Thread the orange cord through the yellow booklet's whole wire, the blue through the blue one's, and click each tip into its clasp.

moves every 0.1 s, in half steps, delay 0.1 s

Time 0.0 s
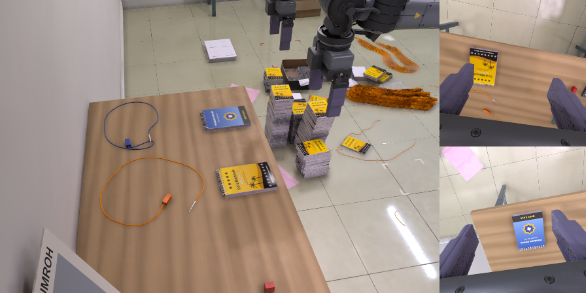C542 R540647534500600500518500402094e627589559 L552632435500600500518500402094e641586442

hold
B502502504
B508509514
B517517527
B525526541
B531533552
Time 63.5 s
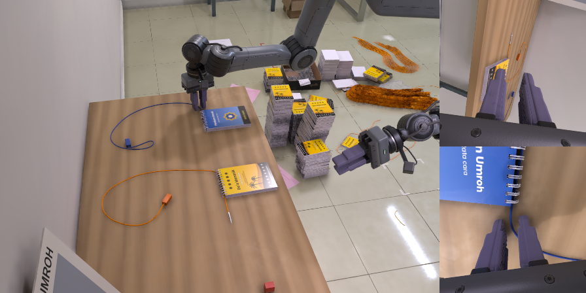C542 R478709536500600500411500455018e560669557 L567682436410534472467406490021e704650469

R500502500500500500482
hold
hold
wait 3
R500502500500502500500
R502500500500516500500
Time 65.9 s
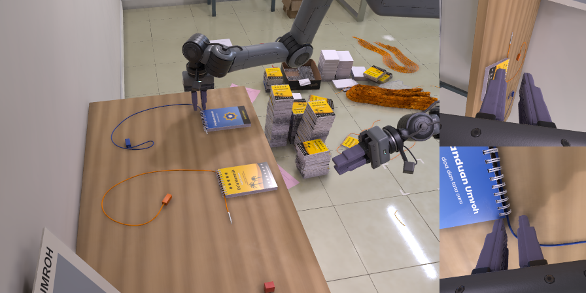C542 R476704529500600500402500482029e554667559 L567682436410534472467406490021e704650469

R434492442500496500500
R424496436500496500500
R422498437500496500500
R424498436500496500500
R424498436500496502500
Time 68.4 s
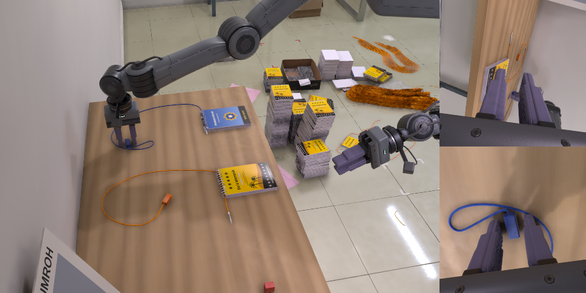C542 R425708490500600500403500475029e509634513 L567682436410534472467406490021e704650469

R500500500
hold
hold
hold
hold
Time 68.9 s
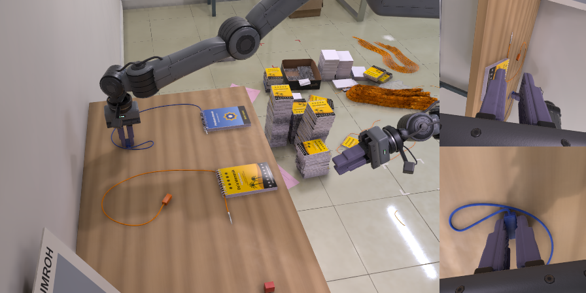C542 R425708490500600500403500476013e509634513 L567682436410534472467406490021e704650469

hold
hold
R504478502500502500500
R512462505500504500500
R537472512500514500500
R565492520500524498500
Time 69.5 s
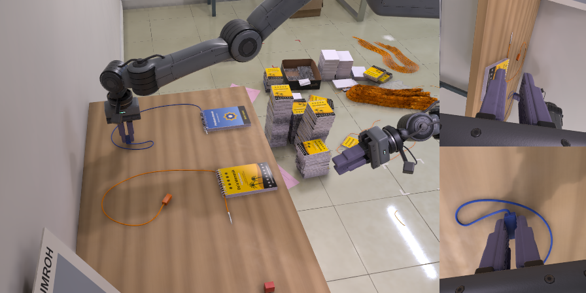C542 R427703491499600500402499478013e513640515 L567682436410534472467406490021e704650469

R584504523500530498500
R586508525502532498500
R580506523502530498500
R571506522500528498500
R561508518500524498500
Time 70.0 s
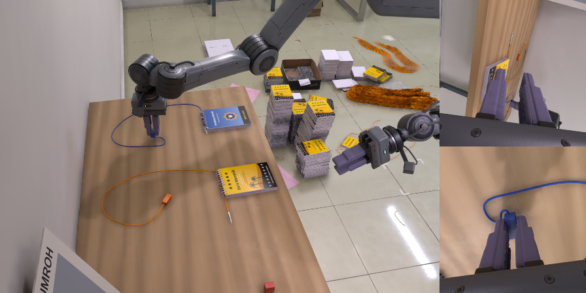C542 R449703497499600500400499505013e527656530 L567682436410534472467406490021e704650469

R549510515500518498500
R527518508500510500500
R510526503500504500515
R502518500
hold
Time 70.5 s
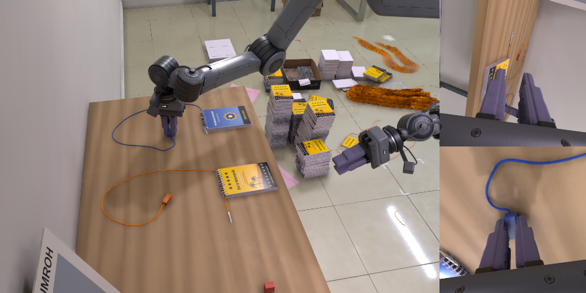C542 R457708500500600500401500517013e532660534 L567682436410534472467406490021e704650469

hold
hold
hold
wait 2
R504474496
R513450485500496500500
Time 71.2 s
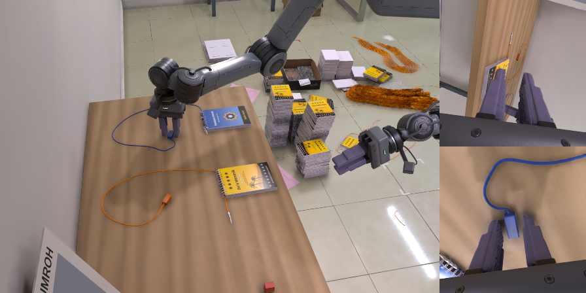C542 R458707500500600500401500517028e531659535 L567682436410534472467406490021e704650469

R538462462500486500500
R562490436500478500490e524514505
R578504423500474498500e534518492
R577504419500474498500
R573502422500474500500
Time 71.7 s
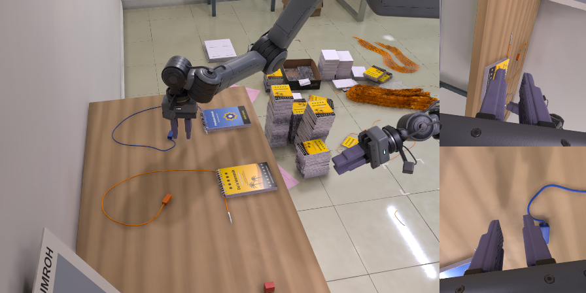C542 R474702483500600501400500497028e535662537 L568682436410534472467406490021e704650469

R572502424498474500500
R576504423498474498500
R575506421500474498500
R573504422500474500500
R574502423500474500500
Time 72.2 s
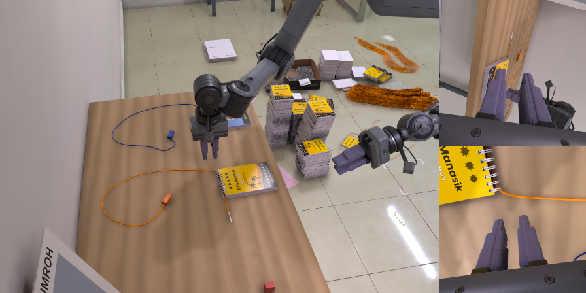C542 R494703462500600501404500472018e540663530 L567682436410534472467406490021e704650469

R574502423500474500500
R574504423498474500500
R572504426498474498500
R570504430500476498500
R560502436500480500500
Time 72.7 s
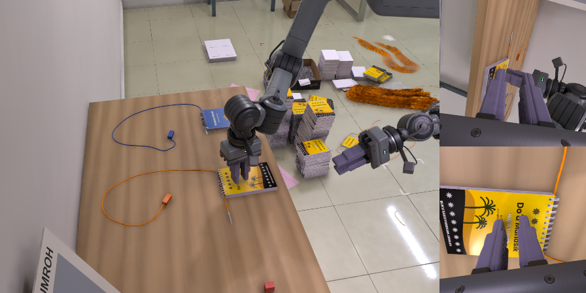C542 R514703441500600500414500450018e546663518 L567682436410534472467406490021e704650469

R551502447500482500500
R540502460500486500500
R530502470498490500500
R517500483498494500500
hold
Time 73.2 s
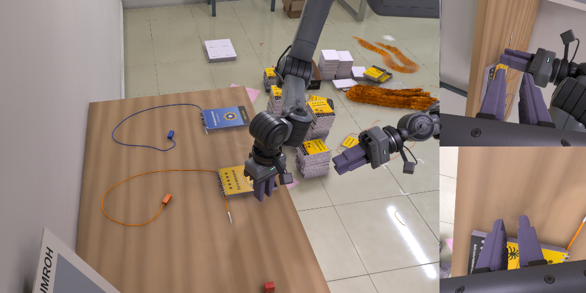C542 R524704431500600500420500440018e550662511 L567682436410534472467406490021e704650469

hold
hold
hold
hold
B500500496
B498499486
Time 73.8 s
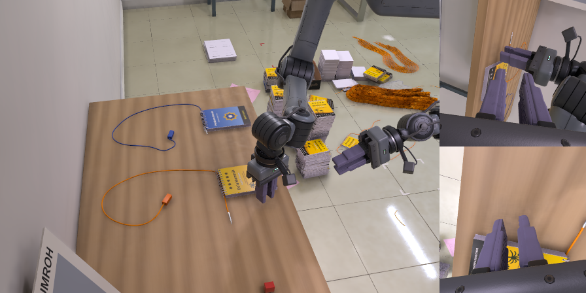C542 R524704431500600500420500440018e550662511 L567682436410534473467406490021e704650469

B495499471
B493498456
B492497445
B490496437
B490495432
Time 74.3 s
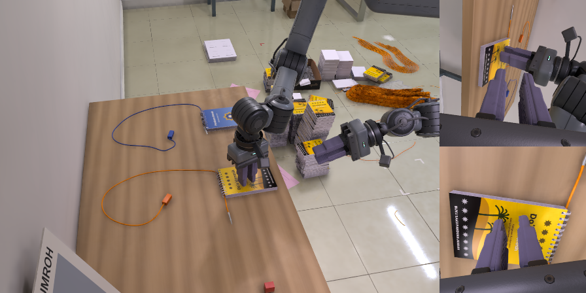C542 R508704452500600500412500453018e545662531 L551682451407534486466406495021e690650462

B490494430
B490495433
B491496439
B493496449
B494497461
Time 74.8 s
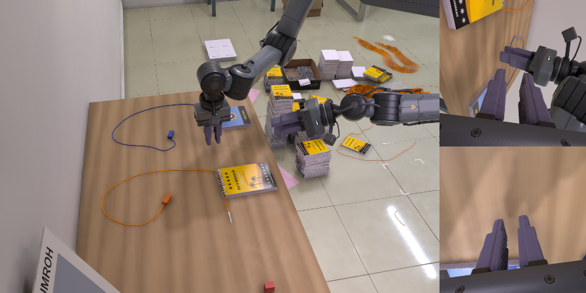C542 R487704496500600500403500478018e544662559 L528682484407534511466406504021e667650457

B496498475
hold
hold
hold
hold
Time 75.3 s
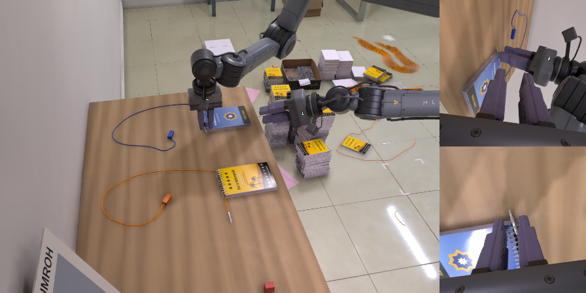C542 R485704503500600500402500482018e544662564 L526682489407534515466406506021e663650457

hold
R501508488500496500500
R505516476500492500500
R505522480500494500500
R502524494
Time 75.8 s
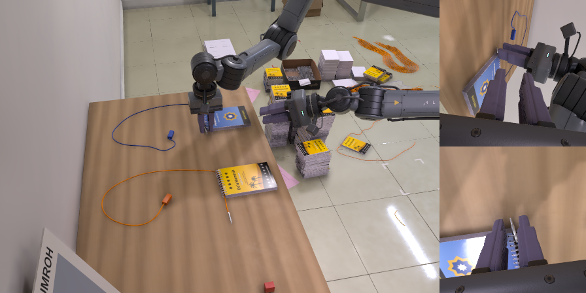C542 R485707500500600500402500478018e545662560 L525682489407534515466406506021e663650457

R500516502
hold
hold
R500500502500498500482
hold
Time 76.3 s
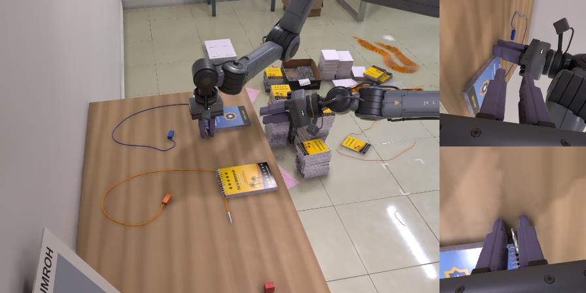C542 R485709500500600500403500477017e547662560 L525682489407534515466406506021e663650457

R500500500500500500500
hold
hold
hold
R502500474500504500500
R505496450500510500500 L496502500
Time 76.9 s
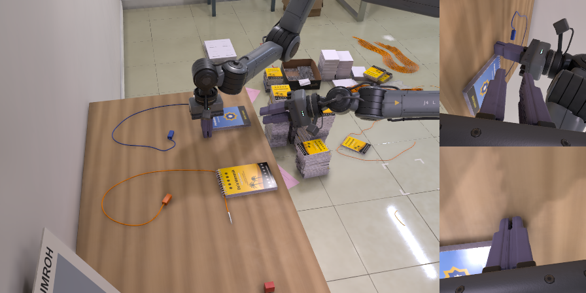C542 R485709498500600500402500479003e546662558 L525682489407534516466406506021e663650457

R511484445500518500500 L474510502
R516468459500526500500 L448518509
R515460477500530500500 L427524518
R515460489500530500500 L419528519
R515464491500526500500 L425526514
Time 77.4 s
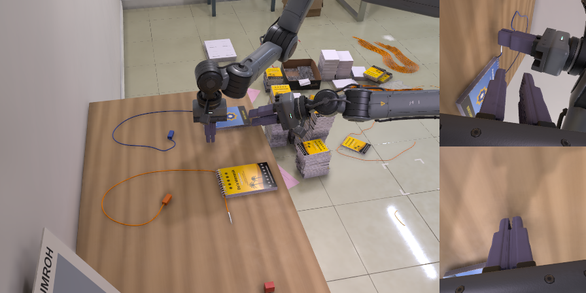C542 R489701489499600500400499502003e541658554 L511688492407534516466406506021e648650464

R514470493500522500500 L436524510
R510476495500518500500 L450520507
R508482496500514498500 L464514508
R506490498 L480508505
hold
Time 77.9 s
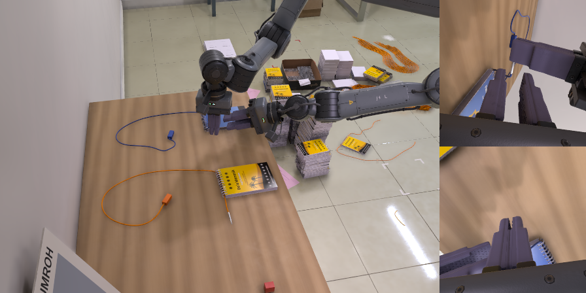C542 R492695487500600500402500517003e538656555 L498692494407534516466406506021e635648473

hold
L502500500500502500500
hold
hold
L484506503
